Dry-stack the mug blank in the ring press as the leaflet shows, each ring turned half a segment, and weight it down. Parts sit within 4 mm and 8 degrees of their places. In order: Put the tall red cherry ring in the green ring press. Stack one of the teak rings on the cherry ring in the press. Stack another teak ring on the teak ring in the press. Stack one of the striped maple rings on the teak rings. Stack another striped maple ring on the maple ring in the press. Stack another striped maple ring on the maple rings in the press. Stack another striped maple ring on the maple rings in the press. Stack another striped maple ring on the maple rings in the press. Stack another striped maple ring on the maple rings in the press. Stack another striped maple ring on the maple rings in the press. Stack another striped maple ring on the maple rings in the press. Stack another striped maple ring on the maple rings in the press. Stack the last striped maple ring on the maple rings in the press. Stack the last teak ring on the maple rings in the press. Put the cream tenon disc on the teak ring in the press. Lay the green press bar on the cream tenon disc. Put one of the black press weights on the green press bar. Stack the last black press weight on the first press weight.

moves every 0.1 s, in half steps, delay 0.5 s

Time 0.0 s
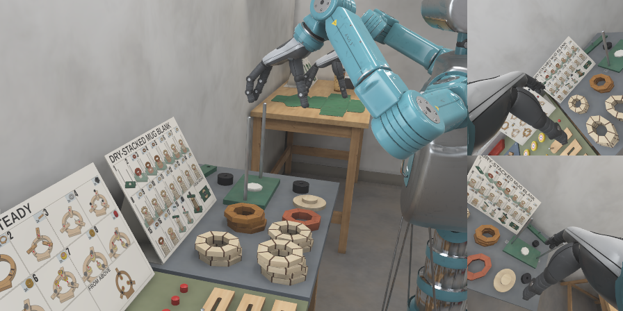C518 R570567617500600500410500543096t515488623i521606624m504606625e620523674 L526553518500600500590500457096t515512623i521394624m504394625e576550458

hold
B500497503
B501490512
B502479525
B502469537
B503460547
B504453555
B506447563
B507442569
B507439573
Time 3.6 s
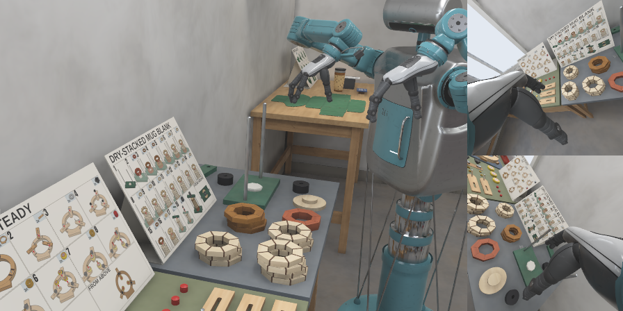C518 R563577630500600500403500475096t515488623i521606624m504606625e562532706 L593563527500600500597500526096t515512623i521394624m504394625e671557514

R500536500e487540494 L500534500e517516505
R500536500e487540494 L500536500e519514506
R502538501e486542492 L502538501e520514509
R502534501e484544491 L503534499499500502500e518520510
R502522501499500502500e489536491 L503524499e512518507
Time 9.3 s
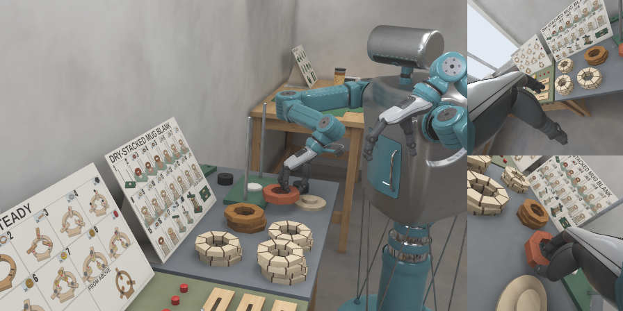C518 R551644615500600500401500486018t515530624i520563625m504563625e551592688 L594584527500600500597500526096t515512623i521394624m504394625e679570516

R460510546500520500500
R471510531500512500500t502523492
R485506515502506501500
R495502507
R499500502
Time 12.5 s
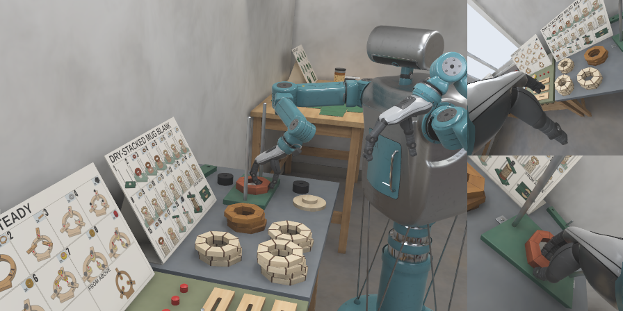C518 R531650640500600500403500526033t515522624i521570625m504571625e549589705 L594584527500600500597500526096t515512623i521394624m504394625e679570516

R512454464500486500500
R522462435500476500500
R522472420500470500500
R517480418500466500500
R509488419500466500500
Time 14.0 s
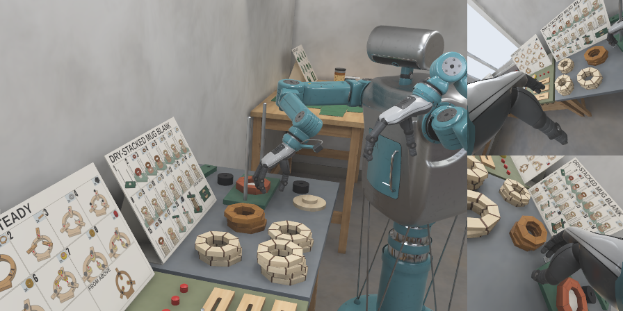C518 R533640602500600501405500469042t515518624i521575625m504575625e552583683 L594584527500600500597500526096t515512623i521394624m504394625e679570516

R489510491
R495504496
hold
hold
R499516502t500503500i500497500m500497500
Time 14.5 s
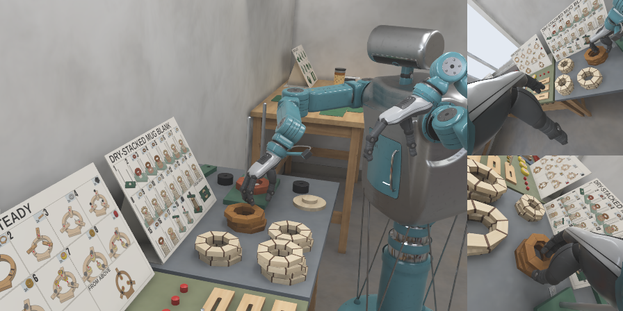C518 R524643588501600500414501450042t515518624i521575625m504575625e555588674 L594584527500600500597500526096t515512623i521394624m504394625e679570516

R499530502t500509500i500492500m500491500
R499530502500498500500t500512500i500488500m500488500
R500518500t500511500i500489500m500489500
R500510500t500503500i500495500m500494500
Rt501503499i500497499m500498499
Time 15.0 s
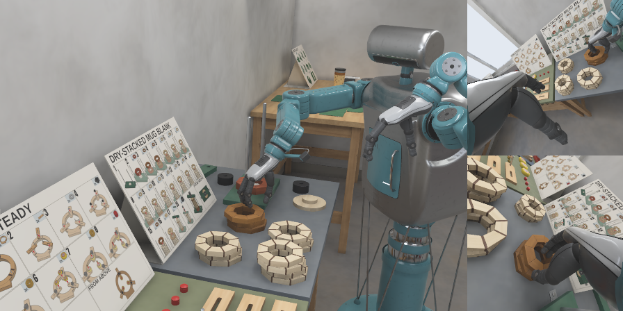C518 R523644587500600500414500449042t515518624i521575625m504575625e556590672 L594584527500600500597500525096t515512623i521394624m504394625e679570516

Rt502514496i500491497m501496498
Rt503524491i500485494m501493496
Rt503527490i500484494m501491496
Rt503527490i499482494m500490496
hold
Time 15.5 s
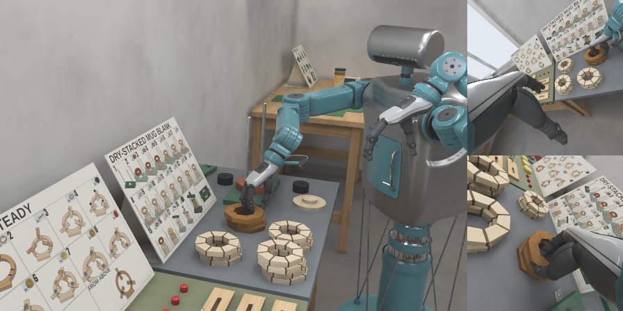C518 R522649587500600500414500448021t515527625i521564626m504564626e556593672 L594584527500600500597500526096t515512623i521394624m504394625e679570516

R503496503
R508486508t502526491i499483494
R521480518500504500500t502524491i499484494m500491497
R543478532500508500500t502523492i499485494m500492497
R558480552500512500500t502522493i500486495
R567480567500516500500t502521493m501493497
R566484577501518498500t502520493i500487495
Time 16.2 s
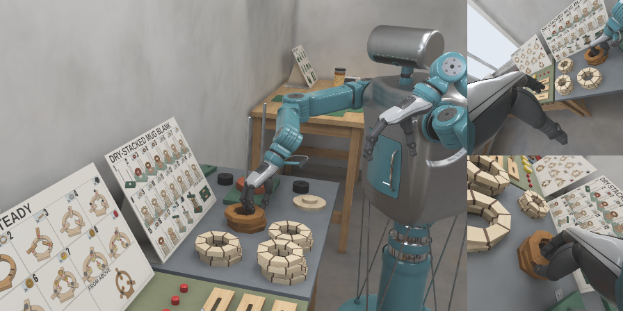C518 R523649588500600500414500448018t515530624i521562625m504563625e556593673 L594584527500600500597500526096t515512623i521394624m504394625e679570516

R562488582501522498500
R550492590501524498500
R536494597503524499500t502521493i499486495m500492497
R510494601503524499500t502523492i499485495
R483492599503522499500
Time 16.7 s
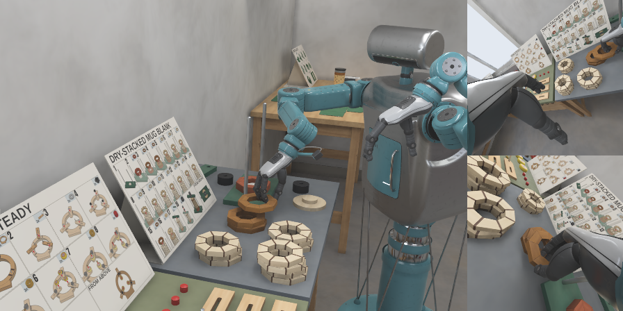C518 R534644598499600500410499456018t515529624i521563625m504563625e552589683 L594584527500600500597500525096t515512623i521394624m504394625e679570516

R460494592501520498500
R448496580500518500500
R449502565502514501500
R459508550
R473512532500504500500
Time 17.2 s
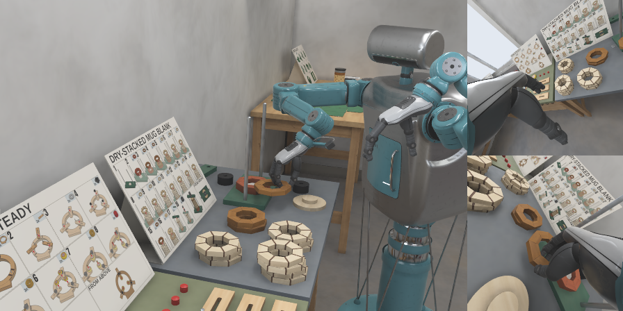C518 R546642619500600500404500473018t515530624i521563625m504563625e549588699 L594584527500600500597500525096t515512623i521394624m504394625e679570516

R487512514500502500500
R496508505
hold
hold
Rt502522493
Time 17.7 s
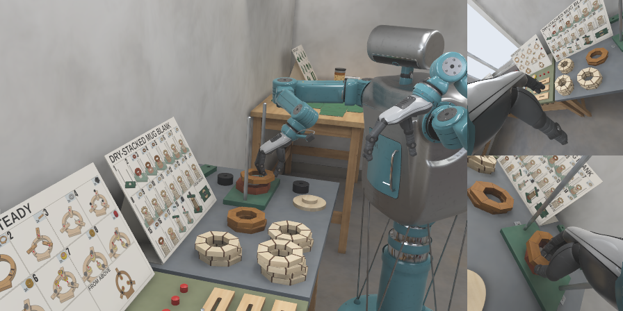C518 R534642642500600500401500488018t515530624i520563625m504563625e551587718 L594584527500600500597500526096t515512623i521394624m504394625e679570516

hold
R501502498t501516495i500489496m500494497
R500508500500498500500t500506499i500496499m500498499
R500514500t500499500i500501500m500501500
R500514500t500499500i500501500m500501500
R500510500t500499500i500502500m500502500
Rt500498500i500502500m500502500
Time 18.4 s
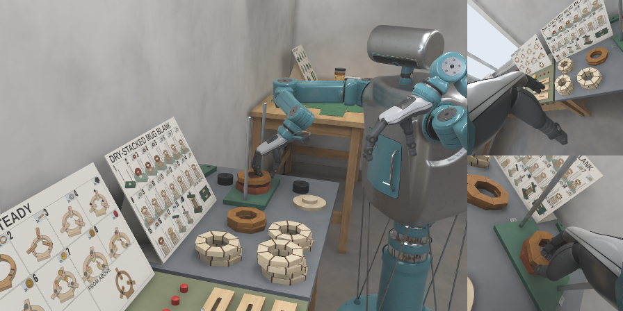C518 R532643644500600500401500489018t515530624i520563625m504563625e551588720 L594584527500600500597500526096t515512623i521394624m504394625e679570516

Rt500495500i500506500m500506500
Rt500490500i500510500m500510500
Rt500493500i500508500
hold
hold
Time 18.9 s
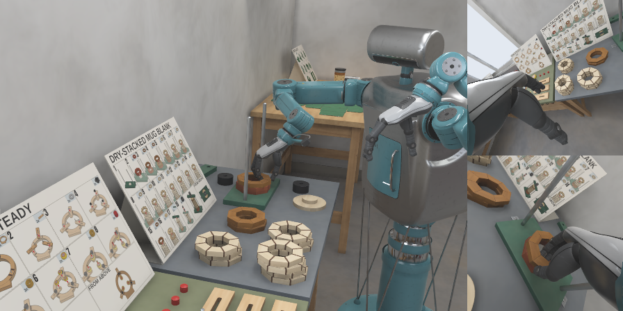C518 R533646644500600500401500488023t515527624i521565625m504565626e551589720 L594584527500600500597500525096t515512623i521394624m504394625e679570516

hold
R502478496
R504458486500498500500
R511462455500490500500
R518482420500482500500
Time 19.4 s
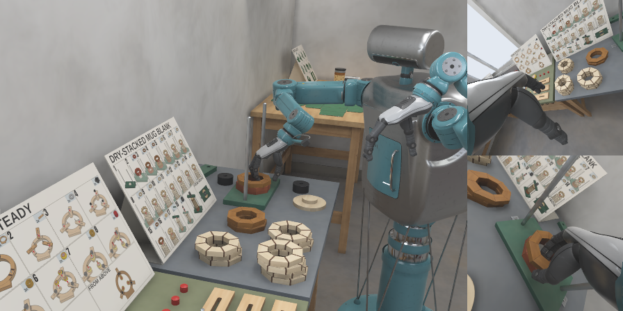C518 R532646644500600500401500488041t515519624i521575625m504575626e551589720 L594584527500600500597500525096t515512623i521394624m504394625e679570516

R520500400500474500500
R519508393500470500500
R513512392500466500500
R508514392500464500500
R502516392497464501500
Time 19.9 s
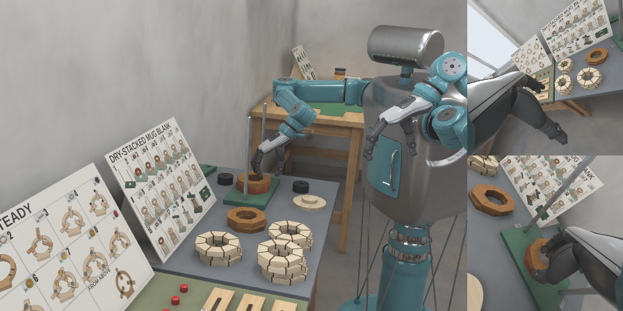C518 R534640637500600500401500483042t515519624i521575625m504576626e550586716 L594584527500600500597500526096t515512623i521394624m504394625e679570516

R492516394497466501500
R469518408497470501500
R448520429497474501500
R439516460497482501500
R443512486497490501500
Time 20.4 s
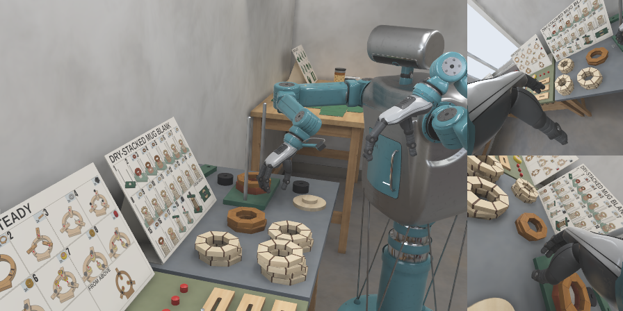C518 R538642609500600501410501456042t515519624i521575625m504576626e550587694 L594584527500600500597500526096t515512623i521394624m504394625e679570516

R461506498
R479504502500498500500
hold
hold
hold
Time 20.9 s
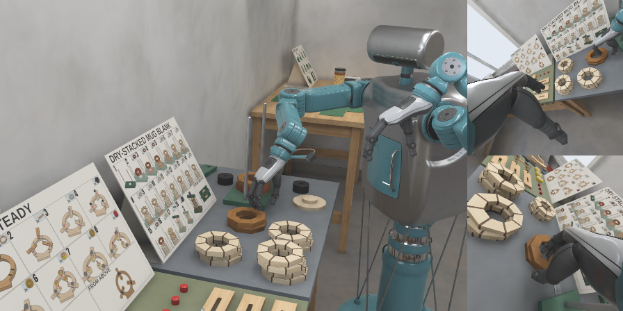C518 R527647590500600500423501437042t515519624i521575625m504576626e553590679 L594584527500600500597500526096t515512623i521394624m504394625e679570516

R497516501t500507500i500494500m500494500
R497530501t500512500i500488500m500488500
R497528501500498500500t500513500i500488500m500487500
R500520500t501503499i500498499m500498499
Rt501510497i500494498m500498498
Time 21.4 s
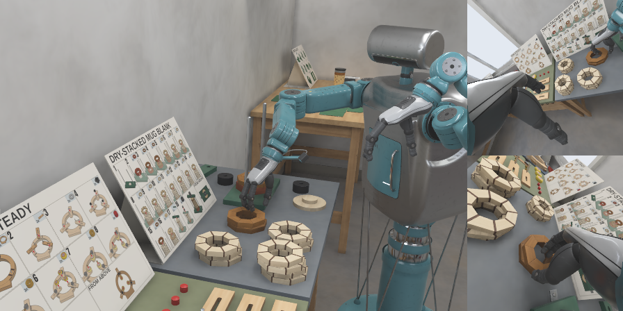C518 R523647590500600500424501435042t515519624i521575625m504576626e554591678 L594584527500600500597500526096t515512623i521394624m504394625e679570516

Rt502521493i500488496m501495497
Rt503526490i500483494m501491497
Ri499483494
Ri499482494m500491497
hold
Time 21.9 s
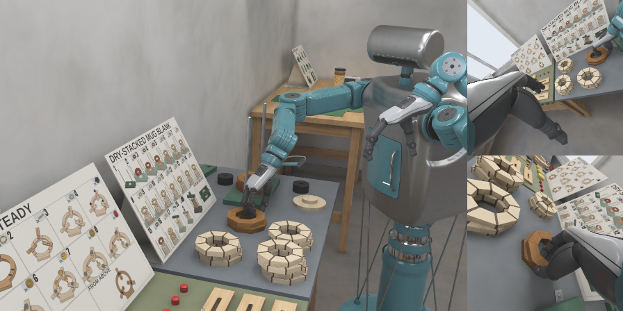C518 R523652590500600500424500435022t515528625i521565626m504565626e554593678 L594584527500600500597500526096t515512623i521394624m504394625e679570516

hold
R507492503500502500500
R520484504500506500500
R546482509500514500500e495498511
R572484516500522500500
R584484524500530500500
R582480532500536500500
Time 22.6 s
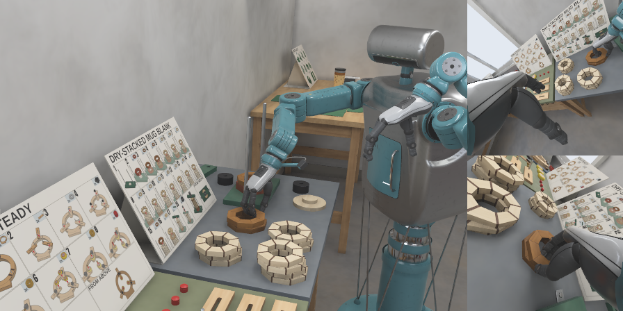C518 R523653590500600500424500435018t515531623i521564625m504565625e554594678 L594584527500600500597500526096t515512623i521394624m504394625e679570516

R567476547500538500500
R546472560500538500500
R527470567503538499500
R513470569503538499500
R501472572503538499500
